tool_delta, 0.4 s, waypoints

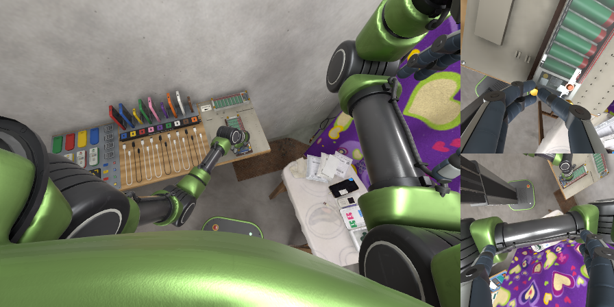R 243 192 139, 0 100 0, 17 0 99, 126, tips 0 -75 146, 12 74 147, -12 74 147. L 50 912 430, 0 100 1, 83 0 56, 1, tips 0 9 146, 12 -11 147, -12 -8 146. Base. Head 10 66. Camera 1814, 0 91 41, 100 0 0

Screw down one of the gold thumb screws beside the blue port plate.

R500500500500500500500 L496498499498499599499t500493497i500509497m500503499 B500500500 E500500
